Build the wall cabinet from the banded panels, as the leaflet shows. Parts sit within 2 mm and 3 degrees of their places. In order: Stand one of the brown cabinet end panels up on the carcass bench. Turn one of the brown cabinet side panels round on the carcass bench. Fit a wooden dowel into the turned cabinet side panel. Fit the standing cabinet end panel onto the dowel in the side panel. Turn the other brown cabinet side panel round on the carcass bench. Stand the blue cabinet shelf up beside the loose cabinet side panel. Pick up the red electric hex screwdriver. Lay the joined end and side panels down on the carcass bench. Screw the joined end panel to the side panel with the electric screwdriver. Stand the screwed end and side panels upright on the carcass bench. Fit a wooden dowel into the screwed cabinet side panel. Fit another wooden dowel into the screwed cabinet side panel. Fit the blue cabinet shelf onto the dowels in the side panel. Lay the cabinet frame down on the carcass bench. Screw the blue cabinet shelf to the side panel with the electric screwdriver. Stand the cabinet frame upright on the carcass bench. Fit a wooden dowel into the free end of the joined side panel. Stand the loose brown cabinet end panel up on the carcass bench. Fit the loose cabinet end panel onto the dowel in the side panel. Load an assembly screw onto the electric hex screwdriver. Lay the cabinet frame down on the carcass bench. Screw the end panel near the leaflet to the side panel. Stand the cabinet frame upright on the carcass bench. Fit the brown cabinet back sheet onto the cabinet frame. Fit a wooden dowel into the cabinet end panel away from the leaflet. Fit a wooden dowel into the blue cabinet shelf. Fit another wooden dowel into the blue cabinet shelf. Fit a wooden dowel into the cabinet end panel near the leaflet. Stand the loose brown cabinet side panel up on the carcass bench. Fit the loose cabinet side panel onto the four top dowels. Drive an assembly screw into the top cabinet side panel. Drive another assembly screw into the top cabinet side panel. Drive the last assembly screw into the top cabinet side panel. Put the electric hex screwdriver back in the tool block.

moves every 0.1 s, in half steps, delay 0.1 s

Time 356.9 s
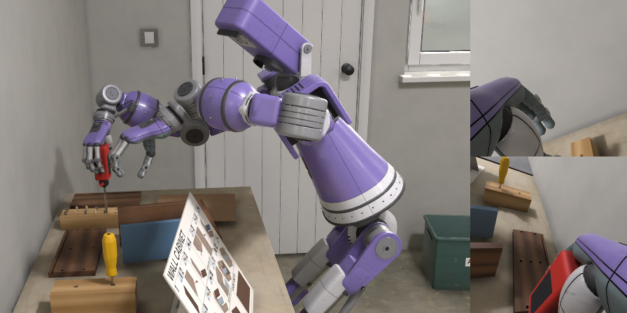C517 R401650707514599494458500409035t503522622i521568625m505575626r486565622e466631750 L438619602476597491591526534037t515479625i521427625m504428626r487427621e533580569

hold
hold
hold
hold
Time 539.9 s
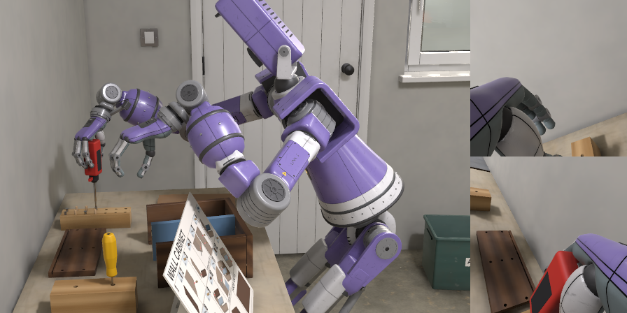C517 R392649713512598484436495423033t499521622i524565625m506574626r486566621e465631758 L438619602476597491590526534036t515478625i521428626m504428625r487427622e514628577

hold
hold
hold
R500506500
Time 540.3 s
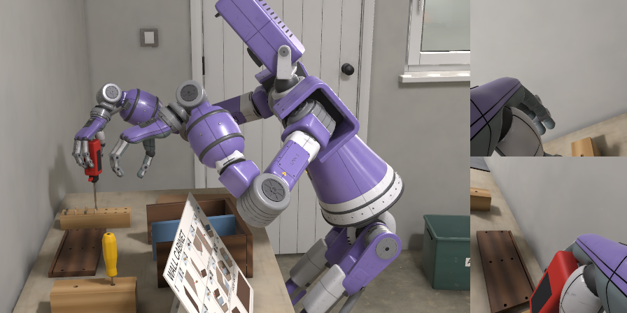C517 R392649713512598484436495423033t499521622i524565625m506574626r486566621e465631758 L438619602476597491590526534036t515478625i521428626m504428625r487427622e514628577

R500500500
R500492500
R500480500
R500470500
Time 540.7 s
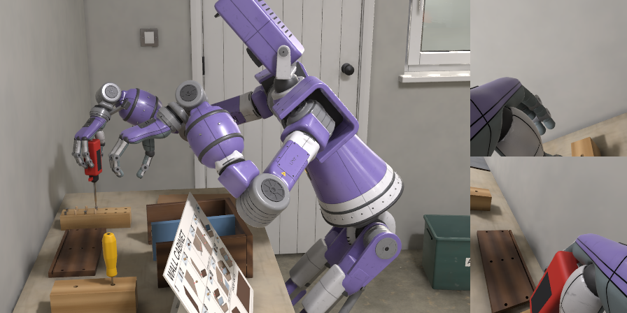C517 R392648714513598484436496423033t499522622i524565625m506574626r486566621e465630758 L438619602476597491591526534036t515478625i521428626m504428625r487427622e514628577

R500472500
R500474500
R500472500
R500472500
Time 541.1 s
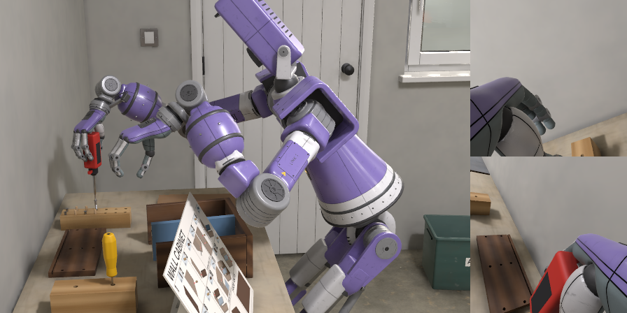C517 R392642713513598484436496423033t499522622i524565625m506574626r486566621e464628757 L438619602476597491590526534036t515478625i521428626m504428625r487427622e514628577

R500472500
R500470500
R502470500
R502480500
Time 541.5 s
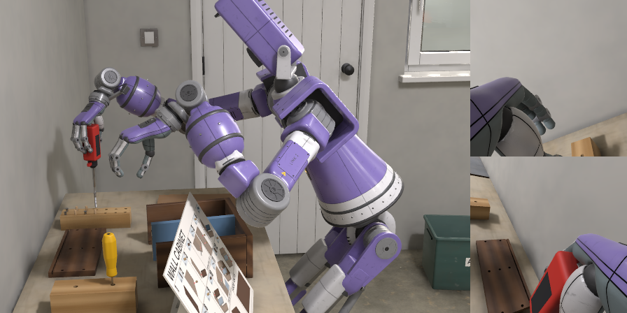C517 R392636714513598484436496423033t499522622i524565625m506574626r486566621e463624757 L438619602476597491590526534036t515478625i521428626m504428625r487427622e514628577

hold
hold
hold
hold
R506484487503500507500
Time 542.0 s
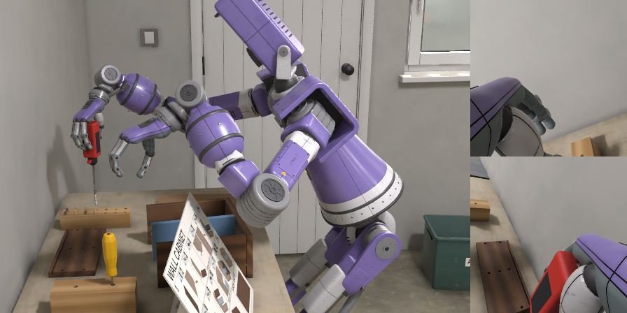C517 R392635713513598484436496423033t499522622i524565625m506574626r486566621e463623757 L438619602476597491591526534036t515478625i521428626m504428625r487427622e514628577

R513468473505500517500
R519456464509498525500 L502500500
R522448457510498529500
R523444453510500531500
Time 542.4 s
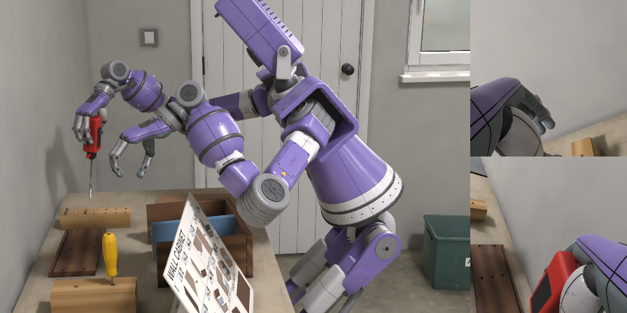C517 R395628708499599489437491423033t499522622i524565625m506574626r486566621e463625757 L438619602476597491591526534036t515478625i521428626m504428625r487427622e514628577

R525444452512500530500
R524446455512498528500
R522450455510498529500
R517458464507498523500
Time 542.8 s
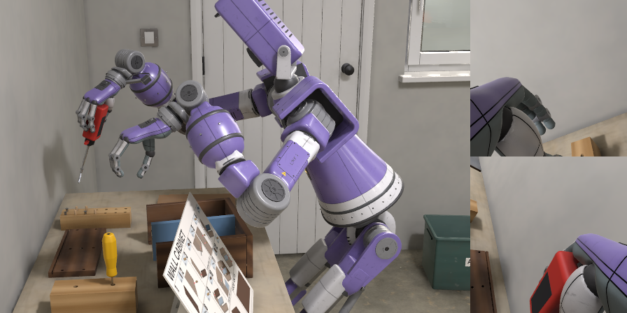C517 R399616698476597497441483421033t499522622i524565625m506574626r486566621e462624755 L438619602476597491591526534036t515478625i521428626m504428625r487427622e514628577

R513470475505500515500
R506484489503500507500
R501494496
hold
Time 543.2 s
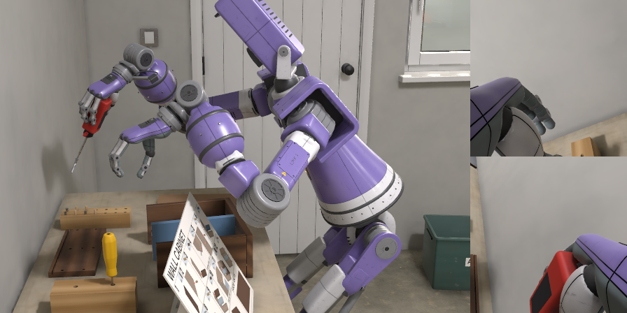C517 R401611693466594501443480420033t499522622i524565625m506574626r486566621e461622753 L438619602476597491590526534036t515478625i521428626m504428625r487427622e514628577

hold
hold
B497502498
B493505495
B488509491
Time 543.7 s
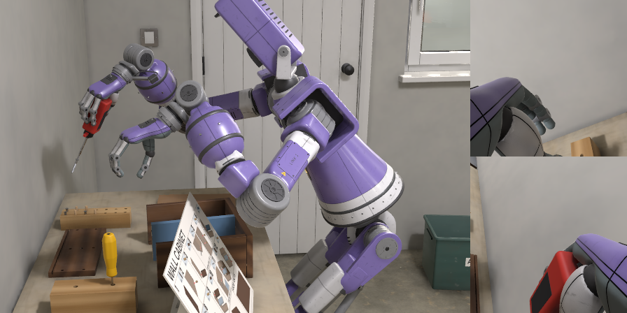C517 R401611693467594501442480421033t499522622i524565625m506574626r486566621e462622753 L438619602476597491591526533036t515478625i521428626m504428625r487427622e514628576

R504496499500500502500 B483514487
B478518483
B474521480
B470524478
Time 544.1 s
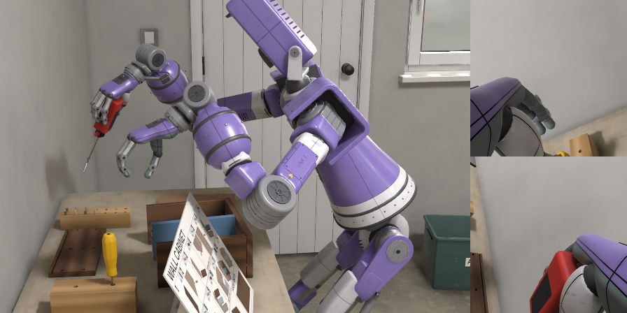C517 R410611695466594502439480423033t499522622i524565625m506574626r486566621e472622752 L443619602476597492592526529036t515478625i521428626m504428625r487427622e518628573

B466527475
B463529472
B460532469
B457535467
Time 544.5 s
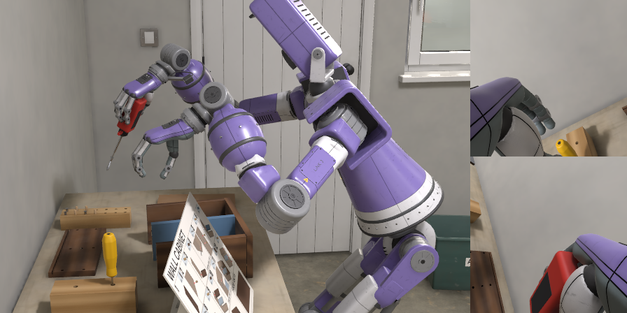C517 R428611696466594505433480428033t499522622i524565625m506574626r486566621e492622748 L453619601475597494594526522036t515478625i521428626m504428625r487427622e524628567

B456537466
B454538465
B453538465
B453539464
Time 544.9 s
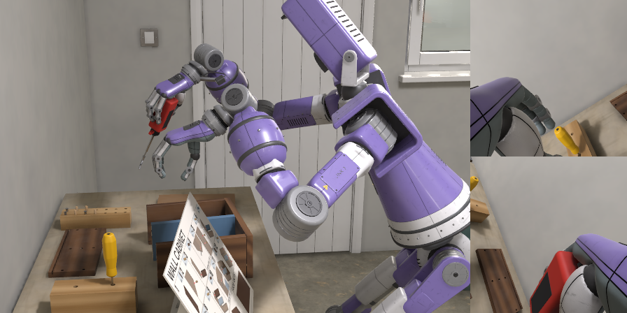C517 R450611695467594509426480436033t499522622i524565625m506574626r486566621e520622741 L465619598474597497596526512036t515478625i521428626m504428625r487427622e532628557

B453539463
B453539463
B454538465
B455537466
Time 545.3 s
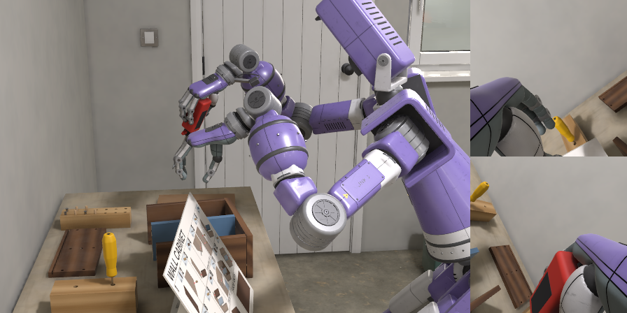C517 R474611693468594512419480445033t499522622i524565625m506574626r486566621e548622730 L478619594474597499597526501036t515478625i521428626m504428625r487427622e540628546

B457535468
B459534469
B462531470
B465528473
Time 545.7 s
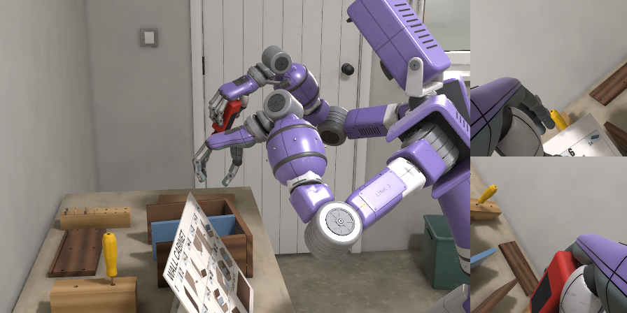C517 R495611687469594516414480453033t499522622i524565625m506574626r486566621e573622717 L489619589474597502596526491036t515478625i521428626m504428625r487427622e546628534

B468526476
Rt515550477 B473522479
B477518482
B480515485
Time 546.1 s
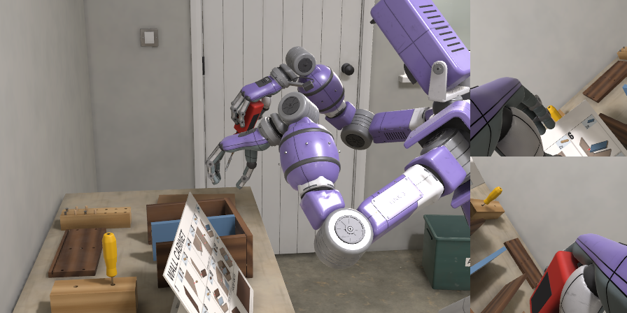C517 R509611682471594518411480459033t499522622i524565625m506574626r486566621e590622706 L496619585474597504595526484036t515478625i521428626m504428625r487427622e549628526

B485511489
B490508493
B495504497
hold
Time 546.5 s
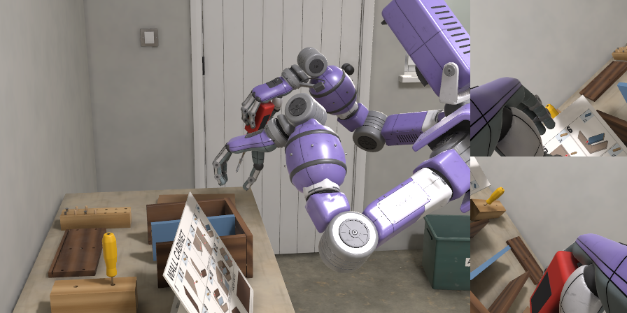C517 R515611680471594519410480462033t500522622i524565625m506574626r486566621e598622700 L499619583475597505595526481036t515478625i521428626m504428625r487427622e551628522

hold
hold
hold
R503498497500498500500 L500502500500502500500
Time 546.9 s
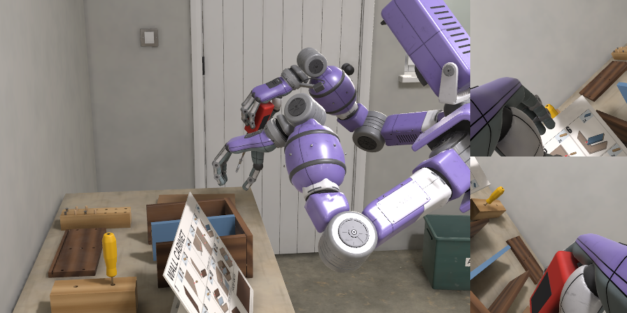C517 R515611680471594519410480462033t500522622i524565625m506574626r486566621e598622700 L499619583475597505595526481036t515478625i521428626m504428625r487427622e551628522

R509500489501490499500 L501508510499510499500t500503500i500497500m500497500r500497500
R516504479503480497500 L500518521497518497500
R524506470504472499500 L500526530496526496500
R528508466504466499500 L500532535496532496500
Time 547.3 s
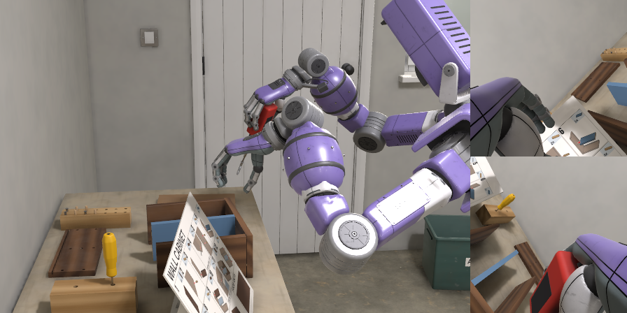C517 R518612677470594517414481452033t500522622i524565625m506574626r486566621e599623700 L499622586477597506593524472040t515481625i521426626m504425625r487425622e551629522

R531510463504464496500 L501534537496534496500
R530510462504464496500 L501534537495534494500
R529508463504464496500 L500532538495534494500
R530510462504464496500 L500534538495536494500
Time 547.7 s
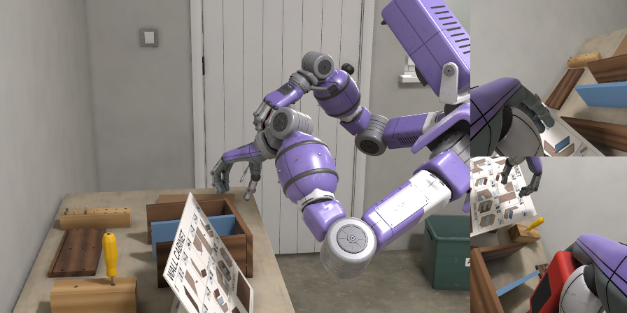C517 R524614668468594512430485430033t500522622i524565625m506574626r486566621e600625700 L500629594483598507583518448041t515481625i521425626m504425625r487424622e552632523

R530510462504464496500 L500534538494534497500
R530508462504464496500 L500532538496534496500
R530508462504462496500 L501534540495534494500
R527508462504464496500 L501534540495534494500
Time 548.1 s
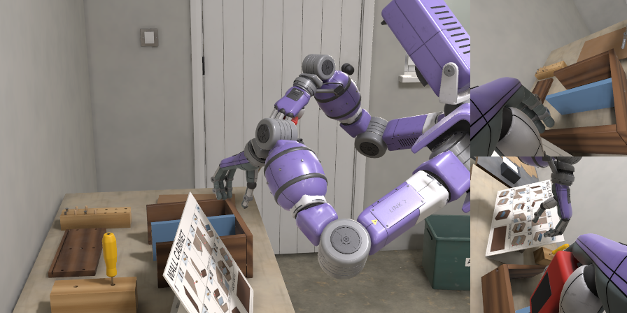C517 R531616660468595506452490413033t500522622i524565625m506574626r486566621e600627699 L500637603488599507567513427041t515481625i521425626m504425625r487424622e550634528

R529510460504464496500 L501534540495536494500
R530508462504464496500e494496497 L500534538496534496500
R530508462504464496500e498488504 L500534538496534496500
R529508463503464497500e497492500 L503534538495534494500
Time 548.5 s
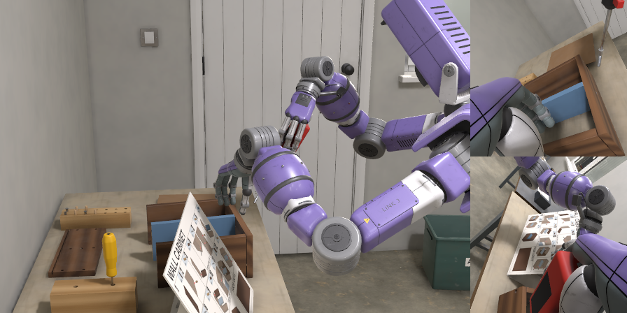C517 R537619651470595501478494403033t500522622i524565625m506574626r486566621e598627697 L500645612494600505546507411041t515481625i521425626m504425625r487424622e548636534

R529508463503464497500e496486501 L500532538493534495500
R530510462504462496500e494486500 L500536538494534497500
R529508463504464496500e490486495 L500548533496528496500
R529510460504464496500e490484495 L500558527496522496500
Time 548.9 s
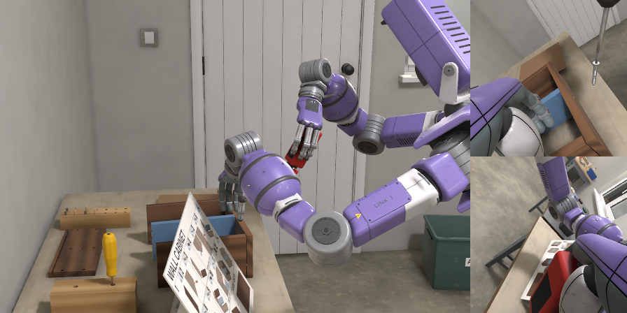C517 R544621643472596496506498400033t500522622i524565625m506574626r486566621e597624698 L500652620498600501522502402041t515481625i521425626m504425625r487424622e545636543

R523514463504466496500e489488491 L502552514499512499500
R517520465503468497500e487502482 L501538504500504500500
R505526476503478500500e492512486 L500520500
R492530488 L500508500500500500500
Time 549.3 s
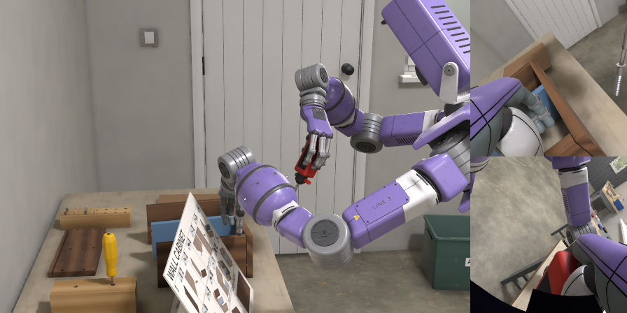C517 R548625634476597492530500405033t500522622i524565625m506574626r486566621e595622695 L500663623500600500514500401041t515481625i521425626m504425625r487424622e546639547

R492518497499498501500 L500500500
R497504500499500501500
hold
hold
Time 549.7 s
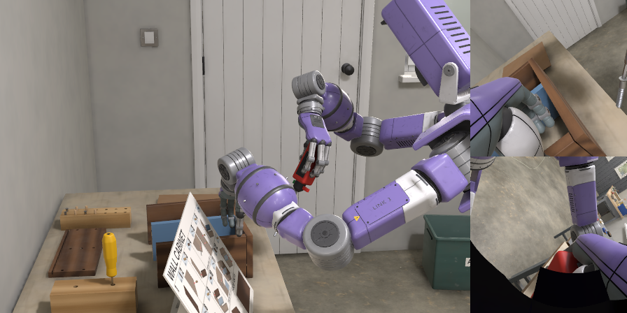C517 R547629634475597492532501405033t500522622i524565625m506574626r486566621e594625694 L500663623500600500514500401041t515481625i521425626m504425625r487424622e546640547

hold
hold
Re501494504
R500496500e507472523
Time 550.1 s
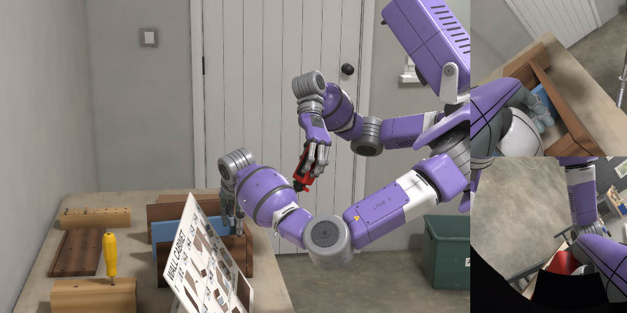C517 R547629634475597492532501405033t500522622i524565625m506574626r486566621e595625694 L500663623500600500514500401041t515481625i521425626m504425625r487424622e546640547

Re514452536
Re517442539
Re518440535
Re516438529
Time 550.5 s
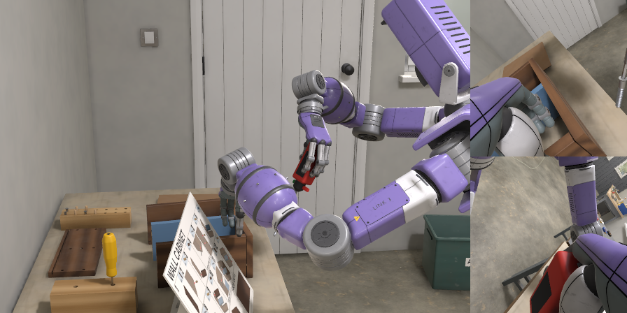C517 R547629634475597492532501405033t500522622i524565625m506574626r486566621e597616700 L500663623500600500514500401041t515481625i521425626m504425625r487424622e546640547

Re517438525
Re513436518
Re516438515
Re508460506
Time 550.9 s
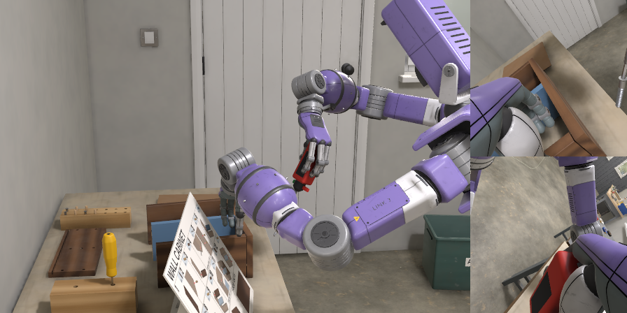C517 R547629634475597492532501405033t500522622i524565625m506574626r486566621e600602705 L500663623500600500514500401041t515481625i521425626m504425625r487424622e546640547

hold
hold
hold
hold
L500518500t500497500i500504500m500503500r500503500
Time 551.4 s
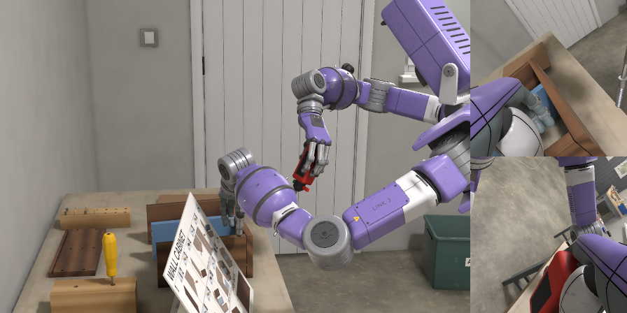C517 R547629634475597492532501405033t500522622i524565625m506574626r486566621e601597706 L500663623500600500514500401041t515481625i521425626m504425625r487424622e546640547

L500536503t500494499i500504499m500502499r500504500
L500546503t501484497i500509498m500504499
L500548500t500497500i500502500m500501500
L500552500t500492498i500505499m500503499
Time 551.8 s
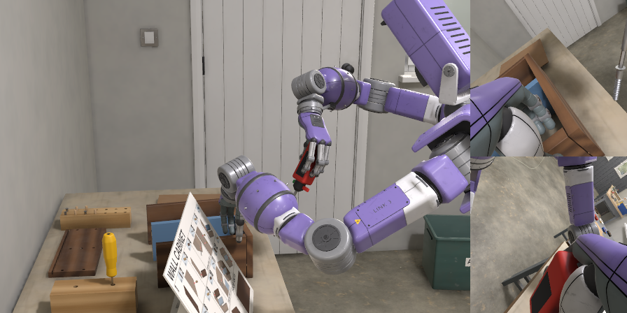C517 R547629634475597492532501405033t500522622i524565625m506574626r486566621e601597706 L500669623500600500514500401030t515474624i521430625m504427625r487428622e548642547

L500552500t499507502i500496501m500500501
L500552500t500506501
L500550500t500507501
L500542500t500503500
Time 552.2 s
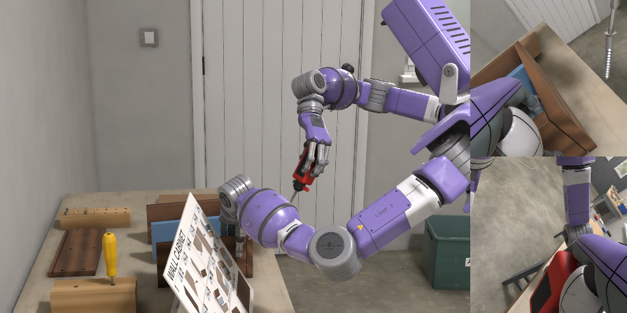C517 R547629634475597492532501405033t500522622i524565625m506574626r486566621e601597706 L500681623500600500514500401031t515475624i521430625m504428625r487428622e550647547

L501532501
L500518500
L500506500
hold
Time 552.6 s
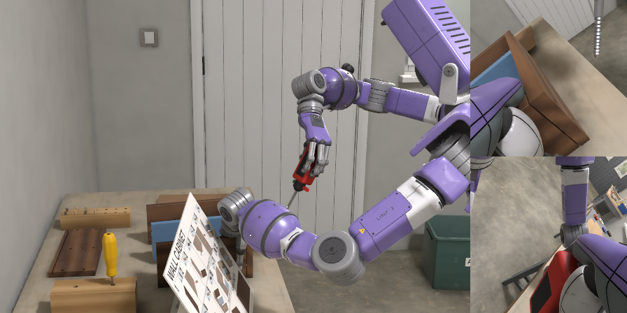C517 R547629634475597492532501405033t500522622i524565625m506574626r486566621e601597706 L500688623500600500514500401034t515477624i521429626m504428626r487428622e552649548

hold
Lt500497500i500503500m500504500r500503500
Lt500495500i500506500m500506500r500505500
Lm500506500r500505500
Lt500496500i500506500m500506500r500505500
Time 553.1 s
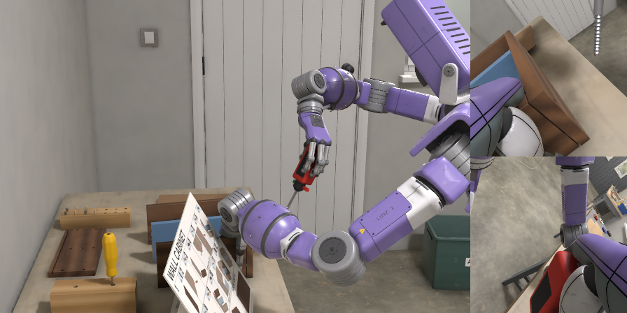C517 R547629634475597492532501405033t500522622i524565625m506574626r486566621e601597706 L500688623500600500514500401029t515475624i521431626m504432626r487431622e552649548

Lt500496500i500506500m500506500r500505500
Lt500496500i500506500m500506500r500505500
Lt500496500i500506499m500506499r500505500
Lt500496500i500501499m500501499r500505500
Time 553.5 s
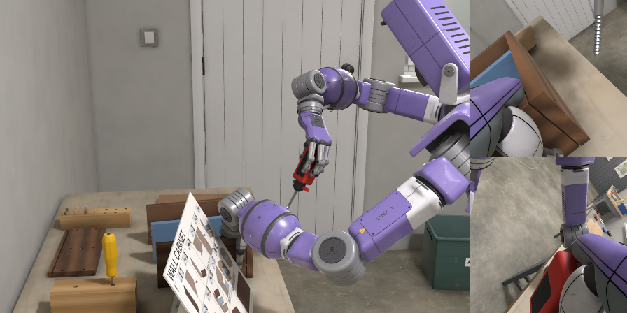C517 R547629634475597492532501405033t500522622i524565625m506574626r486566621e601597706 L500688623500600500514500401017t515470624i521438626m504439626r487437622e552649548

Lt500496500r500505500
Lt500497499i500504499m500503499r500506500
Lt501488496i500511497m500507498r500503499
Lt502479492i499516495m500509497r501505498
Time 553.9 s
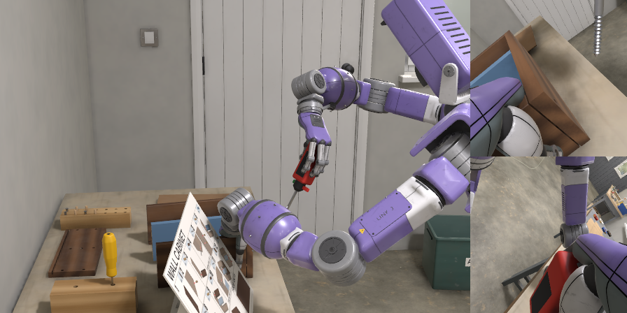C517 R547629634475597492532501405033t500522622i524565625m506574626r486566621e601597706 L500688623500600500514500401013t515467624i521439625m504440626r487442623e552649548

Lt502476490i499516494m500509496r501506498
Lr501505498
L500500497500500500500
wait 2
L500502497
L500508497
L500514497
L500518497
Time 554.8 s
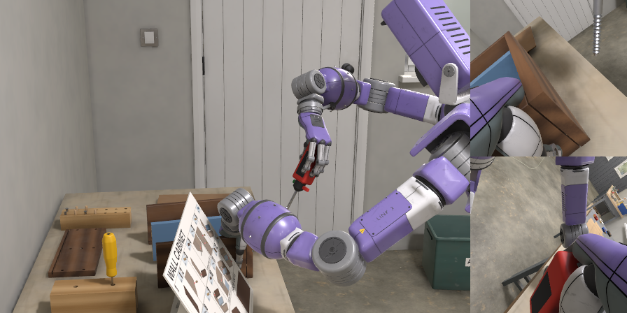C517 R547629634475597492532501405033t500522622i524565625m506574626r486566621e601597706 L500688624500600501513501401010t516466624i520441625m504441625r488443622e552649548

L502524496
L502528496
L502530496
L502530496
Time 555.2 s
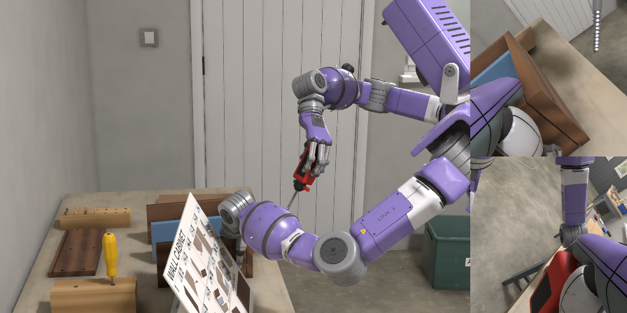C517 R547629634475597492532501405033t500522622i524565625m506574626r486566621e601597706 L500689624499600501513501401010t516467624i520441625m504442625r488443621e552649548

L502532496499500499500
L502532493501500499500
L503534492501500499500
L502534490503500500500
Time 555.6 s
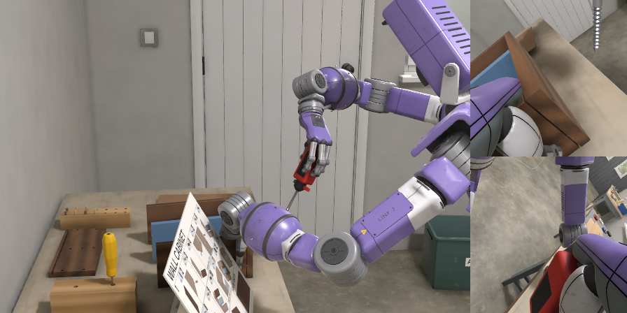C517 R547629634475597492532501405033t500522622i524565625m506574626r486566621e601597706 L500689624499600503513503401010t516468624i520442625m504443624r488444621e553650548

hold
L503536492
hold
hold
hold
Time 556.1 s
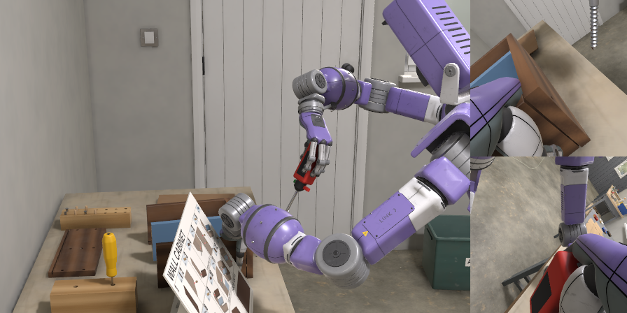C517 R547629634475597492532501405033t500522622i524565625m506574626r486566621e601597706 L500689624498600505513505401010t516467624i520442625m504443624r488444621e553650547

L503536494496500498500
L502536496493500498500
L502536496492500497500
hold
hold
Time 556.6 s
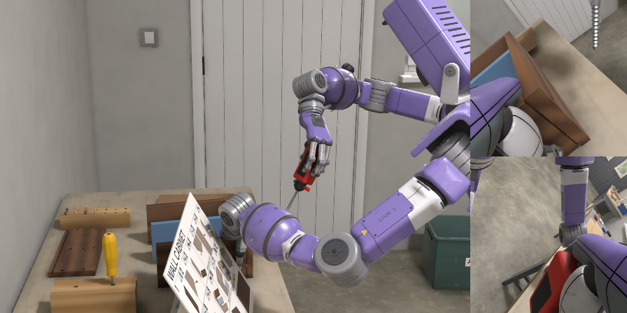C517 R547629634475597492532501405033t500522622i524565625m506574626r486566621e601597706 L500690624499600502513502401010t516467624i520442625m504443624r488444621e553650548

hold
hold
L503534494494500497500
L502536496
L503536497493500498500
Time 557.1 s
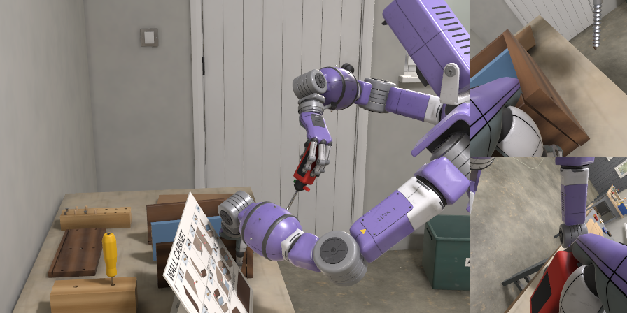C517 R547629634475597492532501405033t500522622i524565625m506574626r486566621e601597706 L500690624499600500513500401010t516468624i520442625m504443624r488444621e552650548

L503534497492500497500
hold
L502534496496500498500
hold
